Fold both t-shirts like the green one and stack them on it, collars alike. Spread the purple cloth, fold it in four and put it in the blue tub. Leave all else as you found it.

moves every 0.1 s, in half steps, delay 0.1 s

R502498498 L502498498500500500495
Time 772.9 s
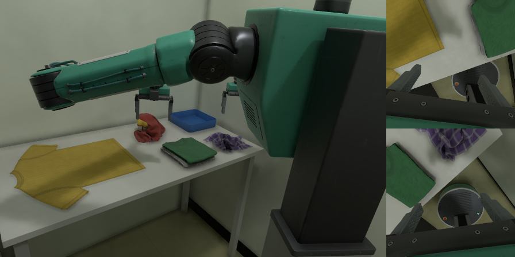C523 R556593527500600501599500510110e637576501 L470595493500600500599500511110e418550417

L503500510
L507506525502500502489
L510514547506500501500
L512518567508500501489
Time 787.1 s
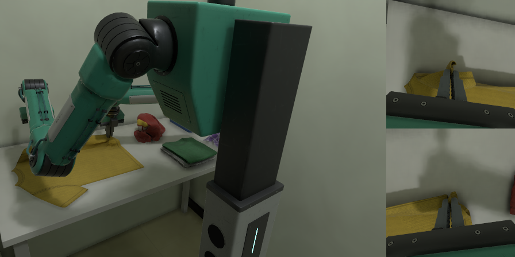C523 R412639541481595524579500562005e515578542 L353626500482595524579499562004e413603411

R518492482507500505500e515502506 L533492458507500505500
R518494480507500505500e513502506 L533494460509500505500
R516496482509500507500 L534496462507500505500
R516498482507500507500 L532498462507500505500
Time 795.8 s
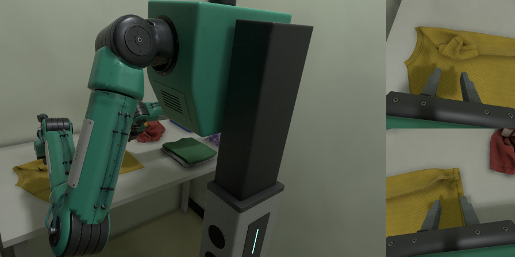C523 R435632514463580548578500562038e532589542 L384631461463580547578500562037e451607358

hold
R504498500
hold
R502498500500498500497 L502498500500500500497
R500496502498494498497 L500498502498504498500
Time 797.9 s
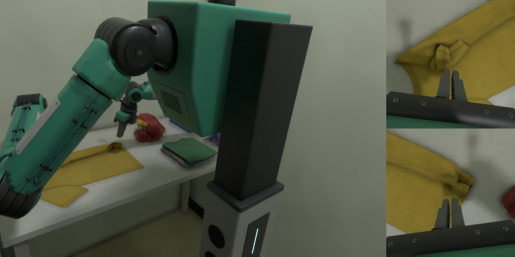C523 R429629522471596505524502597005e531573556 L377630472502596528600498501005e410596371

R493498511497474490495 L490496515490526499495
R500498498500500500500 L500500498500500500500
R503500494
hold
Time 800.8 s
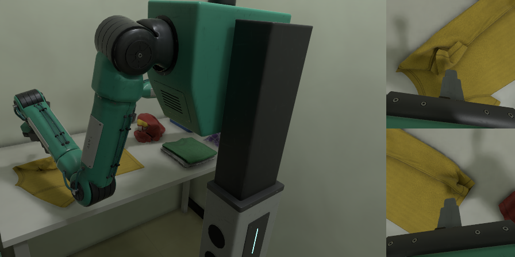C523 R428629523474597502516502599000e529571556 L376630474505597525600497491000e441615408

hold
hold
R502500500 L502500500
Re500496496 Le502492502
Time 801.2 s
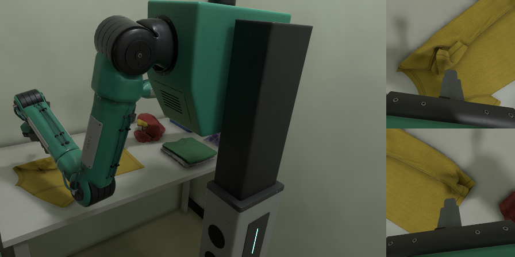C523 R428629523474597502516502599000e529571556 L376630473505597524600497492000e440615408

Re499490494 Le506484499
Re499484492 Le508476497
R504500498e501482492 Le507472495
Re501478490 Le509466493
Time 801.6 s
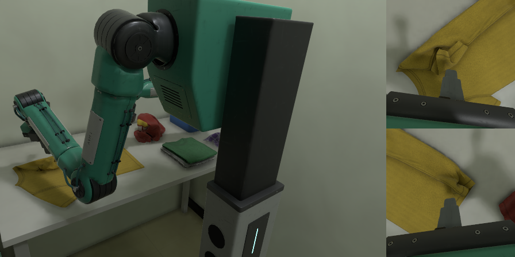C523 R428629523474597502517502599000e530568555 L376630473505597524600497492000e442610407

Re501478488 Le509464495
Re499476488 Le509464495
Re499478490 Le507466495
R502498500e499480490 L504498500e506470497
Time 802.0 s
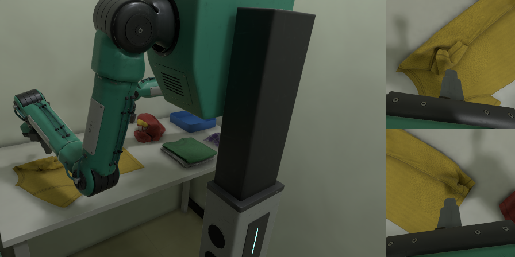C523 R428630523474597502516502599000e530563553 L376630473505597524600497492000e444603405

Re499484492 Le504476500
R502496500 L502496500
Re500494496 Le500490502
hold
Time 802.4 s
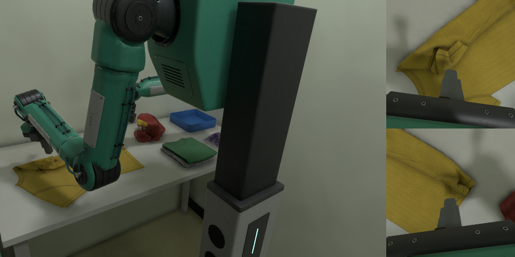C523 R428630523474597502516502599000e530561552 L376630473505597524600497492000e445599405

hold
hold
hold
hold
R500498502500492498500 L499498506498508500500
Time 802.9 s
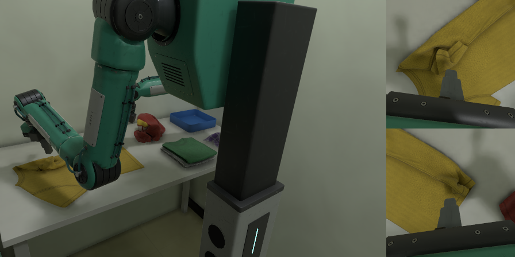C523 R428629523474597502516502599000e530560551 L376630473505597524600497492000e445599405

R499498506499484494500 L495498511494516501500
R493498511497478490500 L492498515490522501500
R492498513497472488500 L488498518488526501500
R492500513499468488500 L486498520488530501500
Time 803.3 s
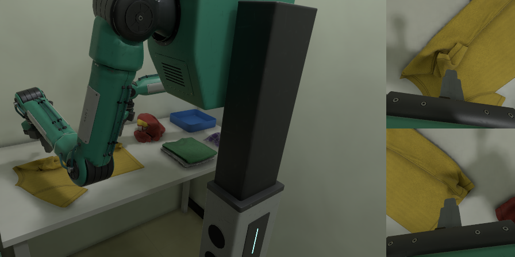C523 R427630525479598498504503600000e527558552 L374630476507598518598497479000e440597406

R492500515501466488500 L488498520488532503500
R492500513501468488500 L491500521488532503500
R494500513501470488500 L488500520491530505500
R496502513501472490500 L490500519493528505500
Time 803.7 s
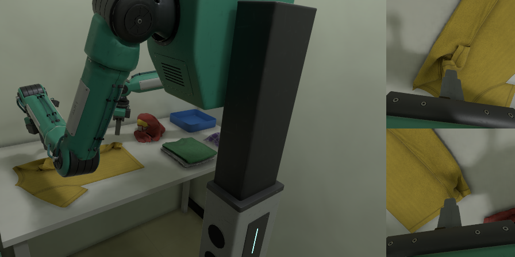C523 R424630529491599494477504597000e519554550 L371630481508599507589496455000e428593410

R495504511501474492500 L492502517493526505500
R495504509503474492500 L492504517492524503500
R495504511503476492500 L492504515492524503500
R495504509503478494500 L492504513495522505500
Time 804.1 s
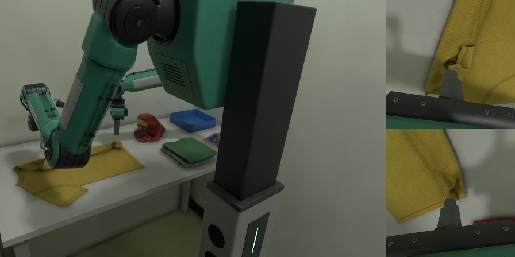C523 R423632531499600494459505591000e513552547 L368632485506600499579495439000e422590413

R497506508501480496500 L493504511497520504500
R499508506502482498500 L497506510498518502500
R501510506502484498500 L497508508498516502500
R500514504502486500500 L497512508500514502500
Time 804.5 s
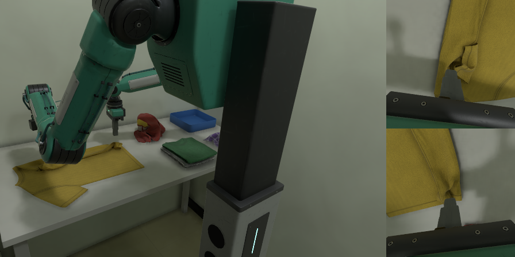C523 R422634533503600496447505585000e509551545 L367634487504600496570495429000e419588414

R498520502500486500500e484500488 L497518506500514500500
R500532502500488500500 L499532506500512500500
R500542502500492500500 L499542504500508500500
R502542502500494500500 L500540502500506500500
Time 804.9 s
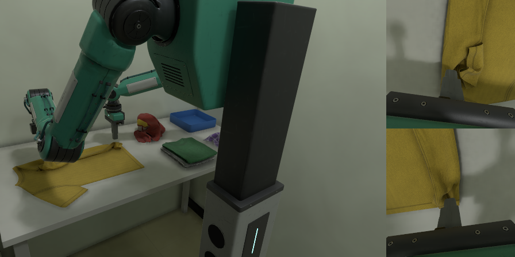C523 R421641533504600496440506580000e507553542 L366641489504600496563494423000e418588415

R502530500 L502530502
R502514500500498502500 L502514500500502502500
L502502500
hold
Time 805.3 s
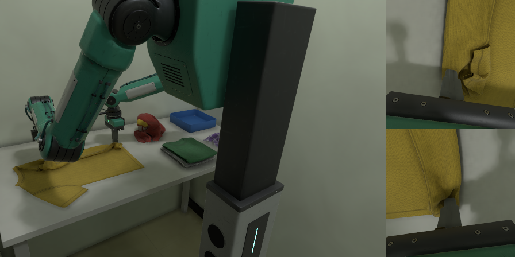C523 R421645534503600496438505578000e506555539 L365645489503600496562495422000e419588416

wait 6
R502498500
R502500500 L502500500
hold
R504502500 L504502500
hold
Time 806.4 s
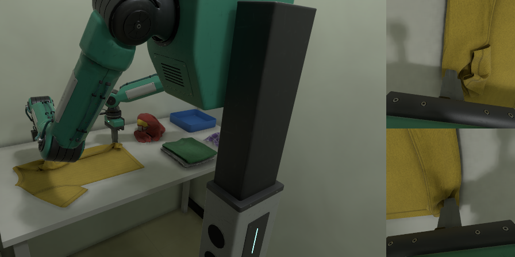C523 R421646534503600496438505578000e506555539 L365646489503600496562495422000e419588416

R502502500 L504502500
L502500500
R504500498 L502500500
R504500500 L502500500
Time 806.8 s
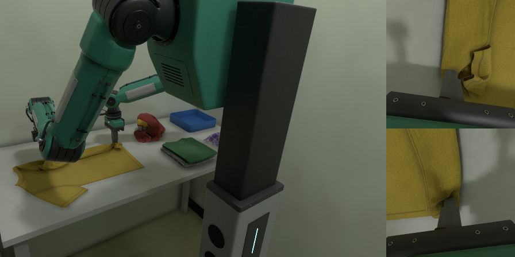C523 R421646534503600496438505578000e506555539 L366646489503600496562495422000e419588416

R504502500 L502502500
R502502500 L502502500
hold
R504500500 L502500500
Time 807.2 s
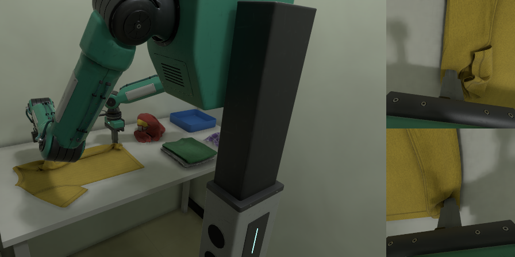C523 R421647533503600496438505578000e505556538 L365647489503600496562495422000e419588416

R504502500 L504502500
R506502497500500500512 L505500495500500500514
R507498493 L509498491
R511496489500500500518 L510496487500500500527
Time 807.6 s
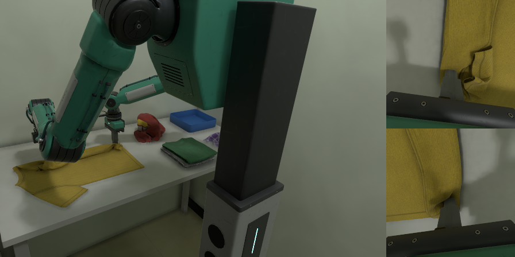C523 R421648533503600496438505578012e506556538 L366648488503600496562495422011e419589415

R513496488 L512496486
R511498489500500500512 L512496486502500500514
R511498489 L512498486
R511498489500500500512 L512498486500500500513
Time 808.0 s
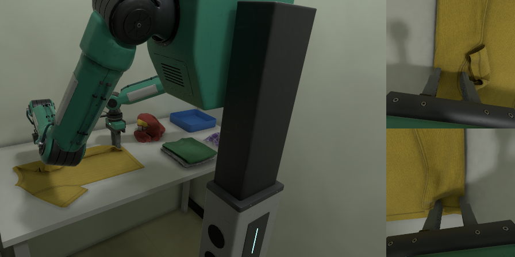C523 R423648531503600496438505578035e508557539 L368648486503600496562495422042e421590411

R511496489 L511496489
R513498488500500500512 L513498488500500500514
R513498488 L512498486
R511498489500500500512 L512496486500500500514
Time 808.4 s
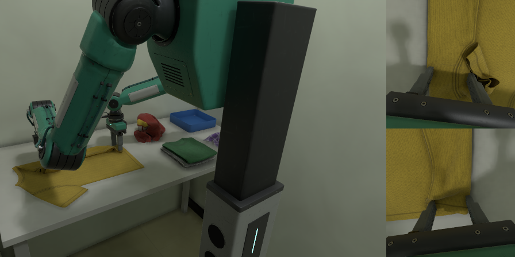C523 R425647529503600496438505578059e509557540 L370648483503600496562495422069e422591409

R511496489 L512496486
R511496489500500500512 L512498486500500500513
R511498491 L513498488
R511498489500500500512 L513496488500500500514
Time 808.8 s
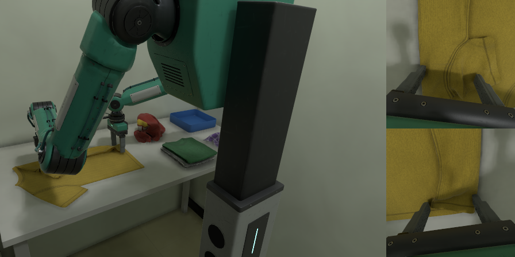C523 R426647526503600496438505578083e511558541 L372647480503600496562495422096e423591405

R511498489 L512496486
R509496491 L509498489
hold
hold
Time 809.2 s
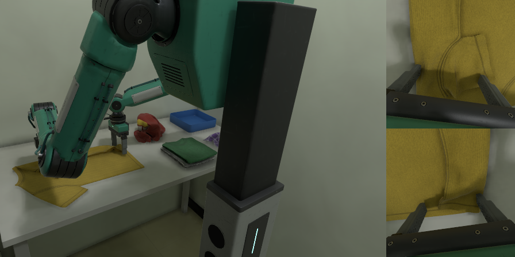C523 R428647524503600496438505578095e512558542 L374647478503600496562495422110e425592403

hold
R506482497500500502497 L505482495500500502496
R509468493502500504493 L509466489502500504488
R515462488504500503500 L516460480502500504500
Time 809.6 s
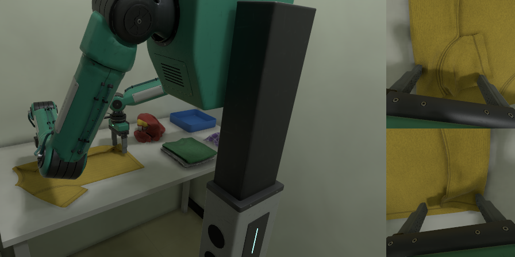C523 R428645524503600496438504578088e513558543 L374645477502600497562496422098e425592402

R520466483504500503493 L521464473502500504490
R523476477 L526476463
R529488474500500502492 L531488454502500502489
R532494468 L538494445
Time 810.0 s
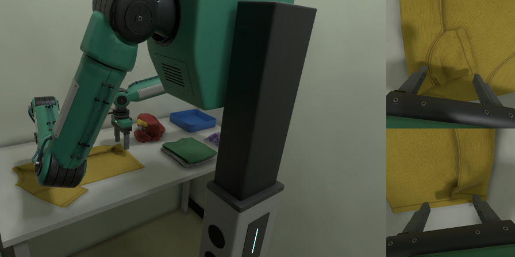C523 R433639520501600499438501578074e517556547 L379639471500600498562499421079e427593394

R536496465502500500491e515502506 L543496440500500500489e535504443
R537496459e515502506 L546496436e539502441
R539496459500500500491e517506504 L548496432500500500490e540498435
R539498461e519510504 L548496430
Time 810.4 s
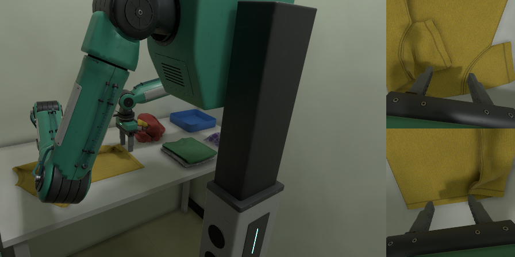C523 R440638512500600500438500578056e521557549 L388638458500600499562500421057e435594380

R539498459500500500493e516510502 L548498430500500500492
R539498459e516510500 L548498432
R537498459500500500495e514508500 L546498436500500500495
R536500461 L543502440
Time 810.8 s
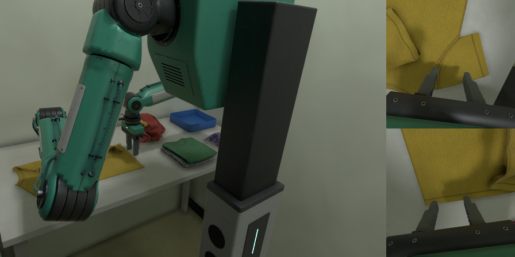C523 R449638502500600500438500579044e525559550 L399638441499600500562500421043e446590361

R534506464500500500496 L542508444500500500496
R530520468 L536520451
R525532473 L531534458
R519532477 L524534469
